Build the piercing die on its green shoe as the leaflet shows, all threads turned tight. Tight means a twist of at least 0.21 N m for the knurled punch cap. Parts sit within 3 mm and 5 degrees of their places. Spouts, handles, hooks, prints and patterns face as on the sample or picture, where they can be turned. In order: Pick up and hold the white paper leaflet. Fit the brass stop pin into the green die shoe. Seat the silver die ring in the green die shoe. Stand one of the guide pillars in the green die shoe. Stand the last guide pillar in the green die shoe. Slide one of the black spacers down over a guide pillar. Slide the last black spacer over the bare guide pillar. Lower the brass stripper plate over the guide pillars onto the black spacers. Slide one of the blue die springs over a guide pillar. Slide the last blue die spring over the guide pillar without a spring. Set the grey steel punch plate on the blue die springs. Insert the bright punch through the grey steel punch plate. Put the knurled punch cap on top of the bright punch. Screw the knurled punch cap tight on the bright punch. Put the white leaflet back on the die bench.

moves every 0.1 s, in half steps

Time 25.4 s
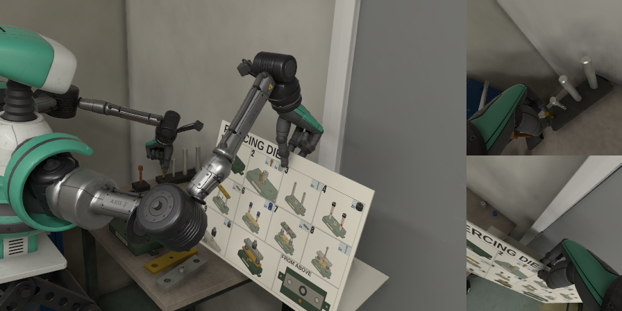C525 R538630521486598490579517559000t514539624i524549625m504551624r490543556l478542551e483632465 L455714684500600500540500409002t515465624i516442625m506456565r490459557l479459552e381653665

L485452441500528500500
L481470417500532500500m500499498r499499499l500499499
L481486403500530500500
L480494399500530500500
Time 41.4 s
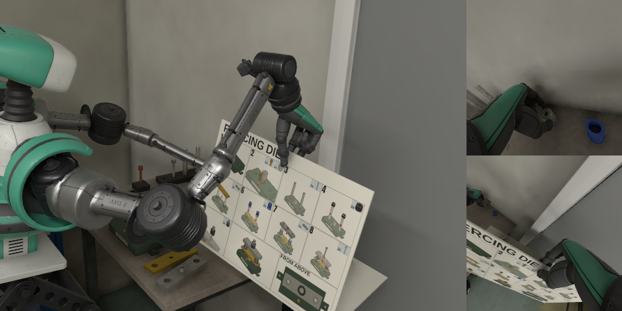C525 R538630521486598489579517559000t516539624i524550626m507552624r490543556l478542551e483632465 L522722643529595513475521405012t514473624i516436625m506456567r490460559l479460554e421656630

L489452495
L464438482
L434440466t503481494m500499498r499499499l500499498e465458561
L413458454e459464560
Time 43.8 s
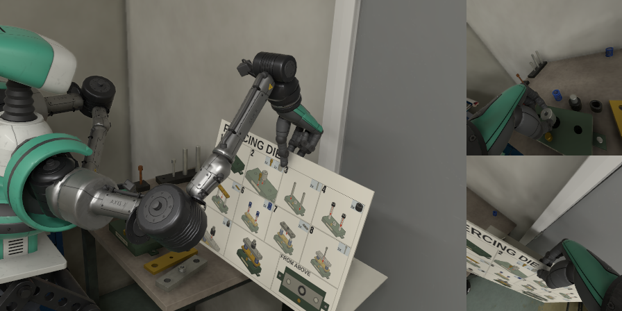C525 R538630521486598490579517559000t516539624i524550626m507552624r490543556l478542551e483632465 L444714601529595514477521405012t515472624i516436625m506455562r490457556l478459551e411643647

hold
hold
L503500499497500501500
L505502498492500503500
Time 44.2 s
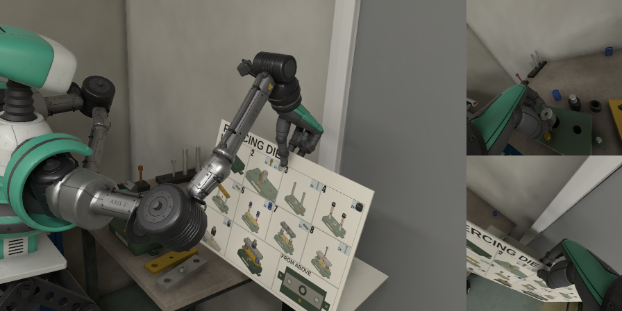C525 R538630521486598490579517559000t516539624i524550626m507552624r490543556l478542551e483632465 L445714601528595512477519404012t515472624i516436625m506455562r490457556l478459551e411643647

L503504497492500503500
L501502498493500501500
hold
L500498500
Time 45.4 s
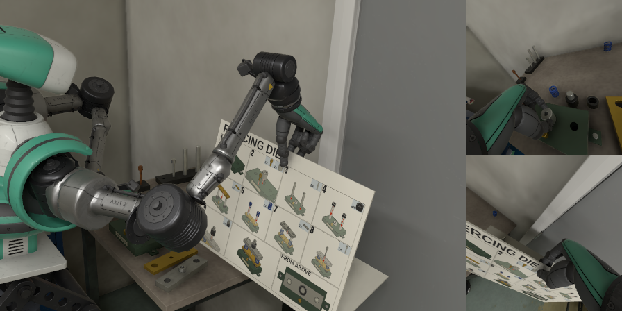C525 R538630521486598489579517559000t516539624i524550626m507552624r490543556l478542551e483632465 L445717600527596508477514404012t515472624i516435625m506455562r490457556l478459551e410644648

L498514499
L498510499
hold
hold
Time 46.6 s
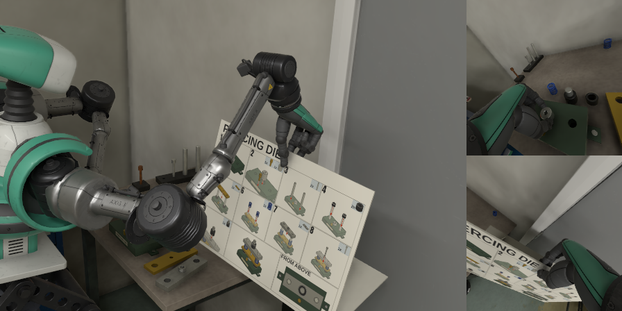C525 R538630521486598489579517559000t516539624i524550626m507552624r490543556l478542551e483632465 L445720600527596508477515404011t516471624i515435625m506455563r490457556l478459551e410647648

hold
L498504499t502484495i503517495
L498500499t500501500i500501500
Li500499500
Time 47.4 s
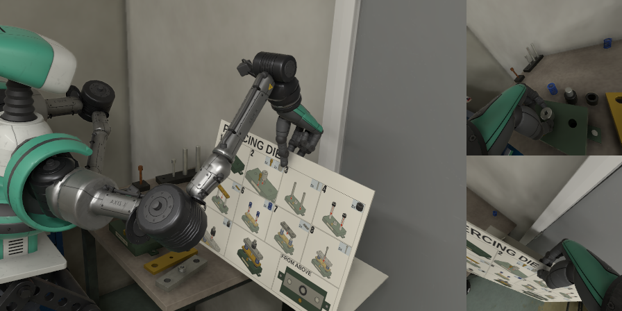C525 R538630521486598490579517559000t516539624i524550626m507552624r490543556l478542551e483632465 L445720600527596508477514404017t516474624i515431626m506455563r490457556l478459551e410647648

Li500495499m500502507r500503504l500501503
Li500497500m500501508r500502506l501502506
L498500499t499502500m500500507l500501503
Lt499502501m500500505
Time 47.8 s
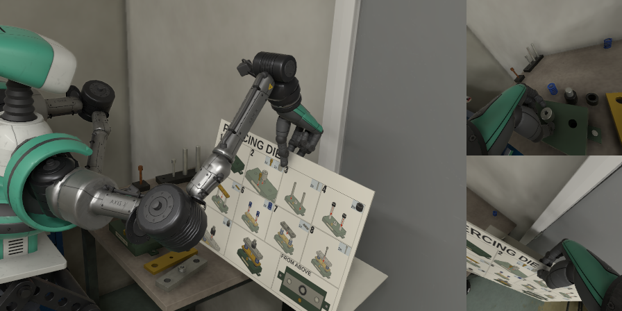C525 R538630521486598490579517559000t516539624i524550626m507552624r490543556l478542551e483632465 L445720600527596508477514404023t516479624i515427625m506456572r490460562l478460556e410647648

Lr500500502l500500502
Rt510537479i492477488 Lr500500502
L498502499r500500502
Lt498502500r500500502l501500502
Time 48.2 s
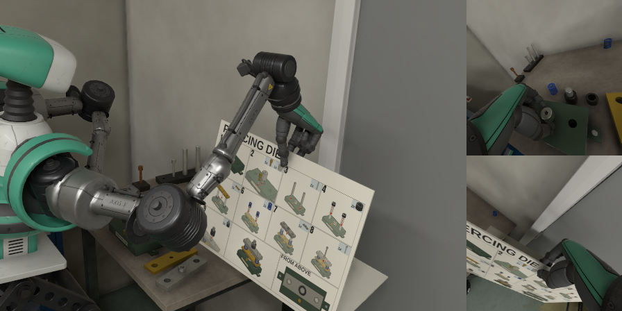C525 R538630521486598490579517559000t516539624i525550626m507552624r490543556l478542551e483632465 L445720600527596508477514404022t516479624i515427625m506457574r490460564l478460558e410647648

Lt498503500r500500502
hold
hold
L498486499499500502500t498504500e500486500
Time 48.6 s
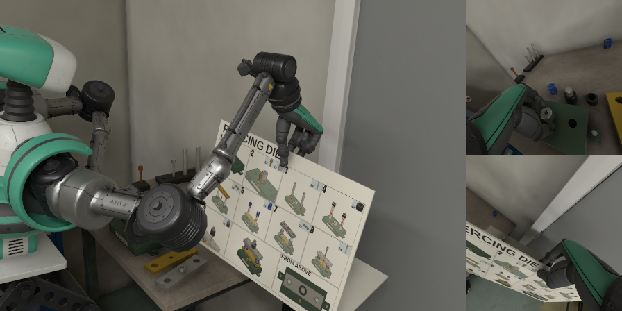C525 R538630521486598490579517559000t516539624i525550626m507552624r490543556l478542551e483632465 L445720600527596508477514404022t516478624i515427625m506457574r490460566l479460559e410647648

L498472499497500505500
L502474501495500515500t500501500
L504488502492500527500t501498500
L505494503490498531500
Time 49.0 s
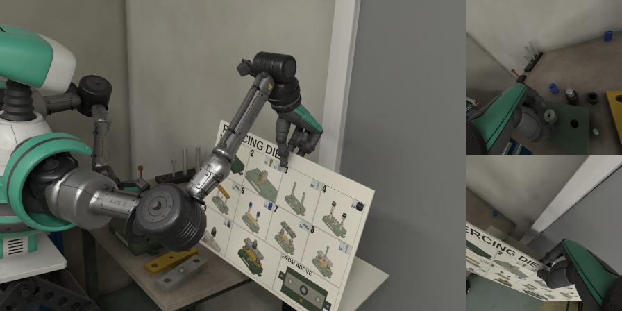C525 R538630521486598490579517559000t516539624i525550626m507552624r490543556l478542551e483631465 L445716600513599503476506403024t514481624i515427625m506457574r490460566l479460559e409643649

L503496503492498527500e499480502
L501498503493500519500e504472495
L500498500497500512500
L500498500e503488497
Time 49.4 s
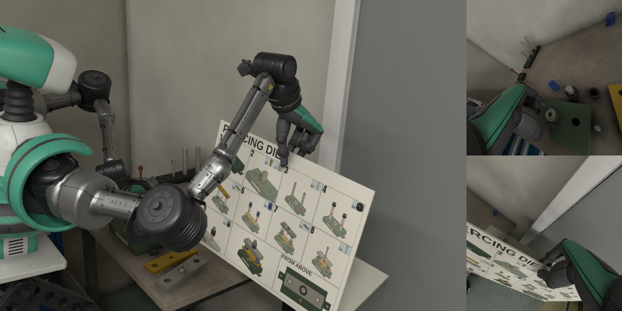C525 R538630521486598490579517559000t516539624i525550626m507552624r490543556l478542551e483632465 L445715600500600500476500403024t515480624i515427625m506457574r490460566l479460559e409640650

hold
hold
Lt500497500i500503500
Lt500495500i500505500
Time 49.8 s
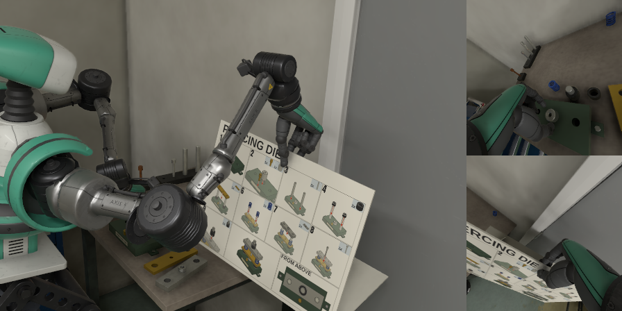C525 R538630521486598489579517559000t516539624i525550626m507552624r490543556l478542551e483632465 L445715600500600500476500403021t515479624i515428625m506457574r490460566l479460559e409638649

Li500505500
Lt500496500i500505500
Lt500496500i500505500
Lt500496500i500505500
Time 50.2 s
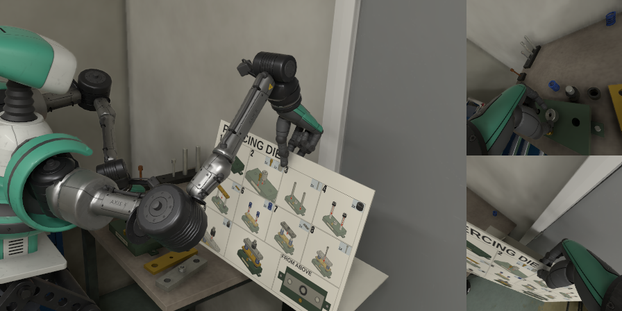C525 R538630521486598490579517559000t516539624i525550626m507552624r490543556l478542551e483632465 L445715600500600500476500403013t515473624i515434626m507457574r490460566l479460559e409638649

Lt500496500i500505500
Lt500496500i500505500
Lt500496500i500506500
Lt500496500i501506500
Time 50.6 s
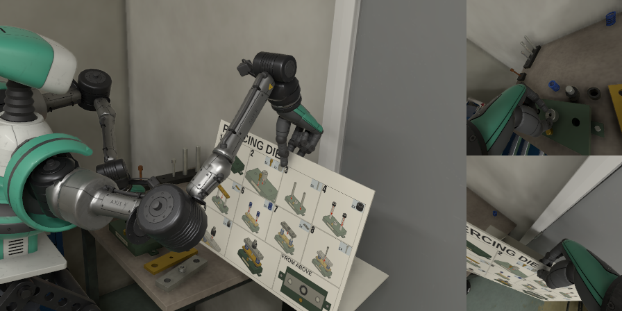C525 R538630521486598490579517559000t516539624i525550626m507552624r490543556l478542551e483632465 L445715600500600500476500403005t515469624i516441626m507457574r490460566l479460559e409638649

Lt500495500i501506500
Lt500495500i501506500
Lt500495500i501506500
Lt500495500
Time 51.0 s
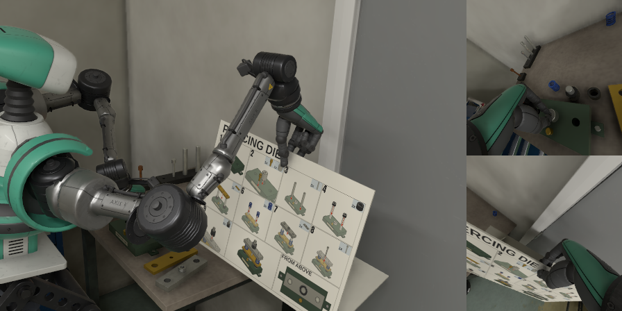C525 R538630521486598489579517559000t516539624i525550626m507552624r490543556l478542551e483632465 L445715600500600500476500403000t515463624i517447626m506457574r490460566l479460559e409638649

Lt500495500i500503499
Lt500495500
Lt500496499i500503499
Li500501500r500500499
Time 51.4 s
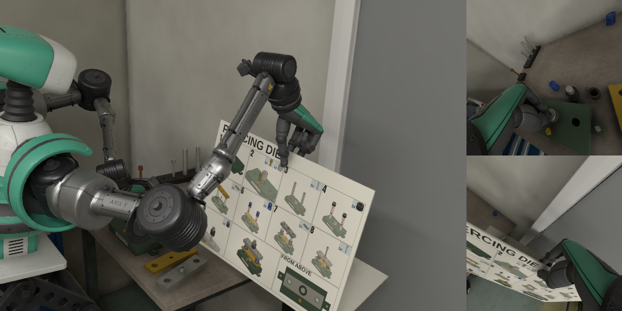C525 R538630521486598490579517559000t516539624i525550626m507552624r490543556l478542551e483632465 L445715600500600500476500403000t515461625i517450625m506457574r490460566l479460559e409638649

hold
Lt500494498i500503499m500500499
L498500499t501494498i501505498m500500497r500500498l500500498
L498506499r500500497
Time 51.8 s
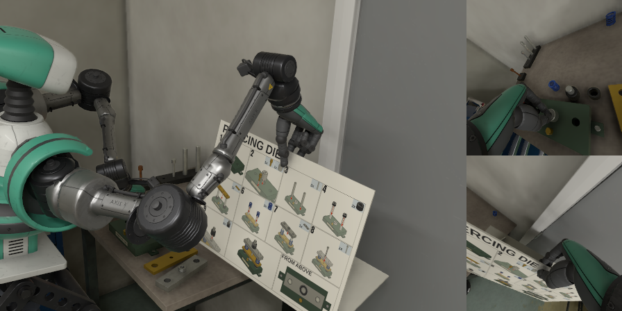C525 R538630521486598490579517559000t516539624i525550626m507552624r490543556l478542551e483632465 L445715600500600500476500403000t515460624i517449625m507456572r490460564l479460558e409639649

L499514502500498500500m500500497r500500497l500500497
L499516502m500500497r500499498
L498520499t501489497i501510497m500500498
L498526499t503478491i504522490r500499498l500500499
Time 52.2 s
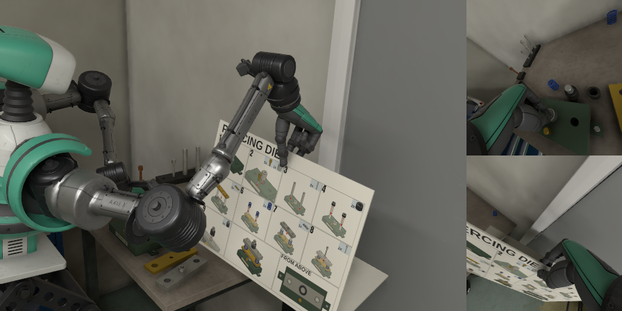C525 R537630521486599490579517559000t516539624i525550626m507552624r490543556l478542551e483632465 L445717600501600500477500403000t514459624i517449625m507456569r490459562l479460556e409640649

L498526499t505467483i507533481m500500498r500500497l500499498
L498526499m500500497r500500497l501499498
L498530499m500500497r500499497l501499498
L497530501499500502500m500500497l500499498
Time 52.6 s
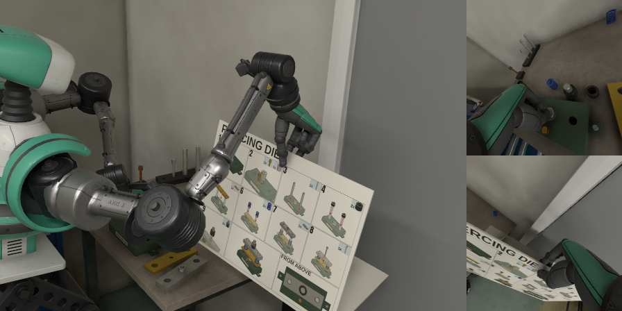C525 R537630521486599490579517559000t516539624i525550626m507552624r490543556l478542551e483632465 L445718599501600500477501403000t513456623i517449625m507456566r490458558l479459553e410641649

Lr500499498l500500498
L498530504m500499498r499499498l500499498
hold
L498528504m500499499
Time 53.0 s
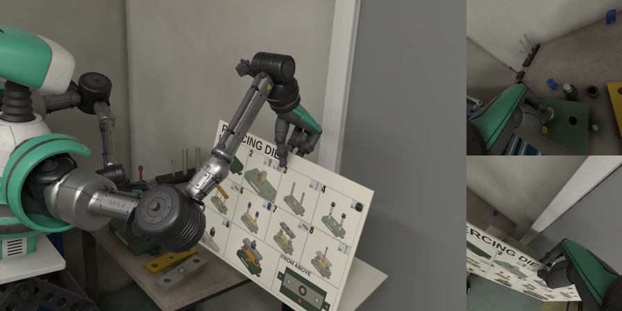C525 R537630521486599490579517559000t516539624i525550626m507552624r490543556l478542551e483632465 L445718599501600500477500403000t513456623i517449625m507455564r490457556l478458551e410641649

L498510504
L499492506
L499478506
L498472504
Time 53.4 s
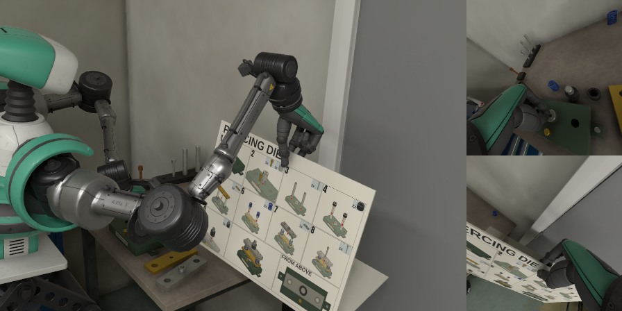C525 R538630521486598489579518559000t516539624i525550626m507552624r490543556l478542551e483632465 L445716600500600499477499403000t511456623i517450625m507455563r490457556l478458551e409640650

L496482500
hold
hold
hold
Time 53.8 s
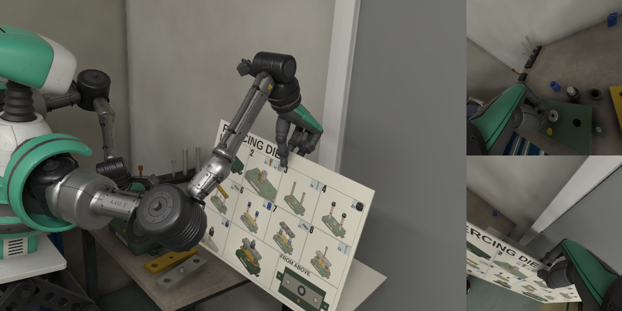C525 R538630521486598490579517559000t516539624i525550626m507552624r490543556l478542551e483632465 L445714600500600500477500403000t511456623i517450625m507455563r490457556l478458551e408639650

hold
Lt506478489i505525487m500499497r500499498l500499498
L501498503t505483492i504520490l500500499e500490500
L508494521499498497500t505491495i503511495m500501501r500501501l501501501
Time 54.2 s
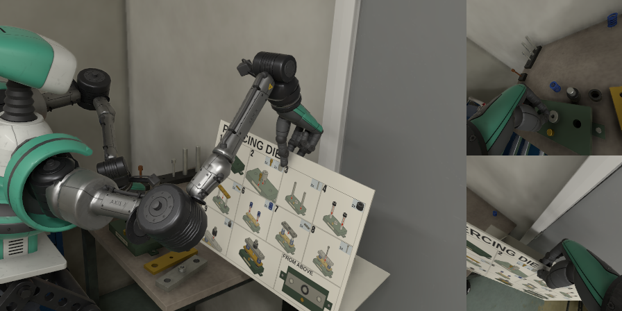C525 R538630521486598490579517559000t516539624i525550626m507552624r490543556l478542551e483632465 L446714601500600500477500403000t512457623i517450625m507454561r490457555l478458550e408638650

L516488547499496497500t503507499i500493500m500501506r500500505l501502505
L524482573498494495500t502518500i499481501m500501508r500502509l501502506
L531476591499492493500t500519501i496480501m500501510r500502505
L534472599499490493500t500513501i498486501m500501508r500501503e439476536
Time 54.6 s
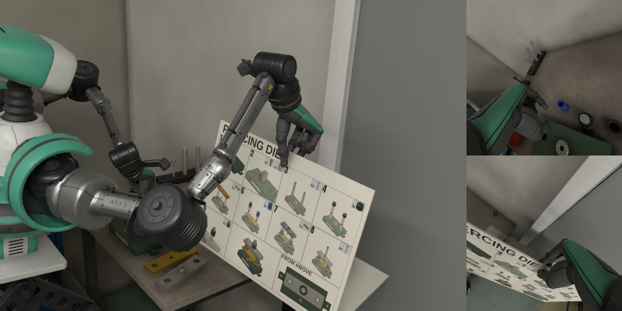C525 R538630521486598490579517559000t516539624i525550626m507552624r490543556l478542551e483632465 L451710615503600499481500402011t514471623i517435626m507456569r490459562l479460556e399635657

L537472603499490493500i499496500r500500502l500500502e442476531
L537472603499490493500t501500501r500500502e446482526
L535474602499490493500r500500502l500500502e450490523
L537472603500492491500i499501500r500500502e460490515
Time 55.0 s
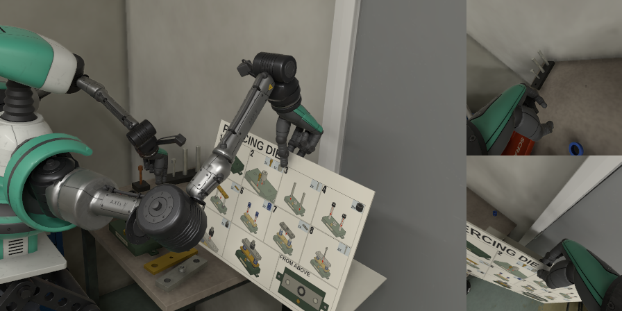C525 R538630521486598490579517559000t516539624i525550626m507552624r490543556l478542551e483632465 L460704640509600498489499401017t515476624i516430626m507457574r490459565l478460558e387631663

L537472603500492491500
L535474602500490491500r500501501l501501501
L536474600500490491500t500499500
L537472603502490492500e490494502
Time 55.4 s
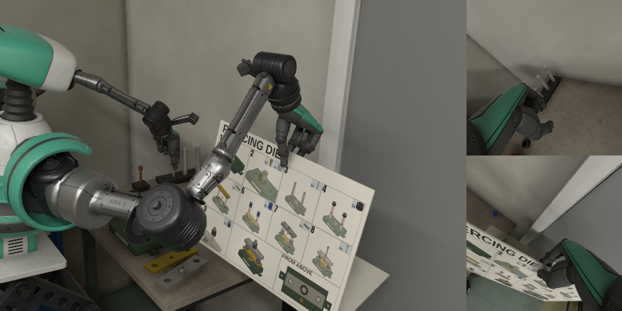C525 R538630521486598490579517559000t516539624i525550626m507552624r490543556l478542551e483631465 L468699659514599498495499400017t515475624i515431626m507457574r490460566l479461559e381630665

L537472603502490492500
L537472601502490492500
L537474601502490492500
L537474601502492492500
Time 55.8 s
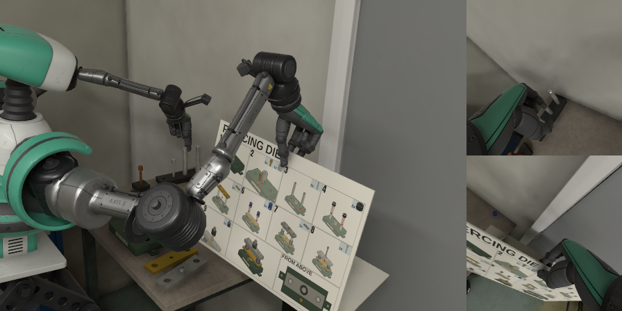C525 R538630521486598490579517559000t516539624i525550626m507552624r490543556l478542551e483631465 L477692685520598500503499400016t515474624i515431626m507457574r490460566l479461559e382630665

L535478595500492491500e524500491
L529494577502490492500
L522512557502492492500
L513524530503494495500
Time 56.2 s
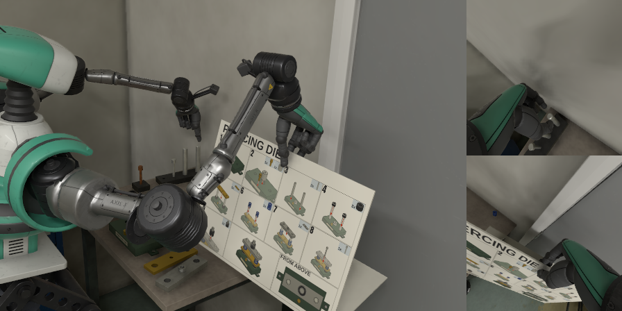C525 R538630521486598489579517559000t516539624i525550626m507552624r490543556l478542551e483632465 L483692700525597501509499400016t515474624i515431626m507457574r490460566l479461559e388632663

L504526511
L501518498
hold
Rt511536480i492478488
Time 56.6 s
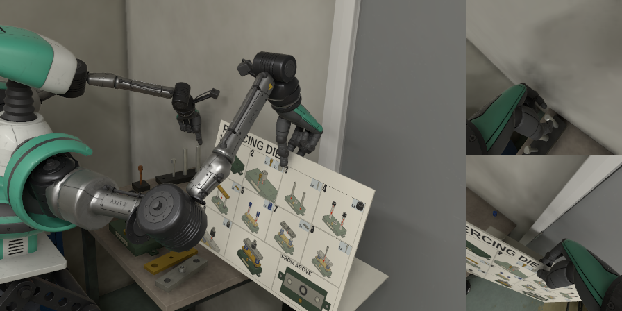C525 R538630521486598490579517559000t516539624i525550626m507552624r490543556l478542551e483632465 L484695701526597502510500400016t515474624i515431626m507457574r490460566l479461559e389634662

hold
hold
L492512503
L487526505
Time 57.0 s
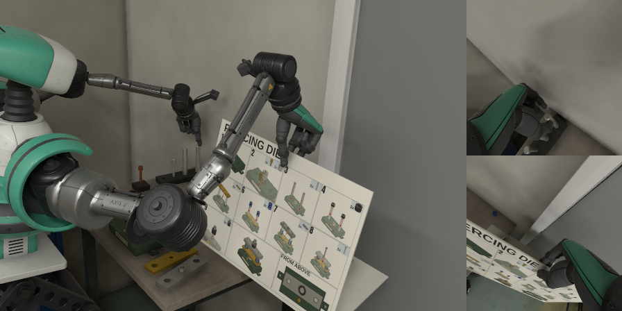C525 R538630521486598490579517559000t516539624i524550626m507552624r490543556l478542551e483632465 L483697701525597503510500400016t515474624i515431626m507457574r490460566l479461559e389634663

L489534504
L497534503501500498500t500498500i500505499
L500528500t500496500i500507499
L498518499i500506500
